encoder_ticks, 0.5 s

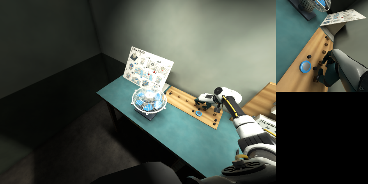R joints 11 53 65 77 -56 -62, 431 -597 42, 8 -18 -98, 87 50 -2, 9, tips 18 30 106, 18 64 108, 7 44 74, -10 40 66, -21 39 59. Torso joints 430. Base. Head -15 46. Camera 69 -28 708, 67 -18 -72, -26 -97 0
2173,2654,2790,2921,1412,1339,9,18,30,106,18,64,108,7,44,74,-10,40,66,-21,39,59,430,0,0,2048,1877,2571

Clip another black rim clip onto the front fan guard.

2181,2642,2753,2934,1428,1293,9,18,30,106,18,64,108,7,44,74,-10,40,66,-22,39,59,430,0,0,2048,1878,2571
